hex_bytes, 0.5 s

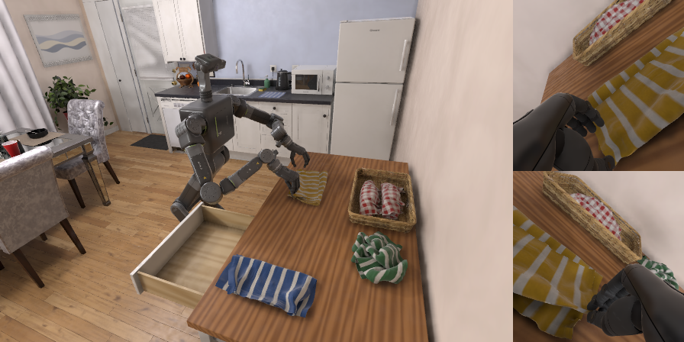R 137 751 1163, 13 99 -5, 94 -14 -31, 0, tips 16 39 125, 22 51 126, 4 48 126, -13 47 121, -27 49 109. L 206 757 1434, 10 99 -2, -95 10 29, 42, tips 15 -18 124, 22 -75 126, 4 -75 126, -13 -76 122, -28 -77 109. Base. Camera 1674, -3 48 88, 100 6 0

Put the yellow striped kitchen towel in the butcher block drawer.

800800800800800800FF48008008008008008008008008008008008008008008007F886483778780A7DA91080C7F0801800800800800800800800800800800800800800800800
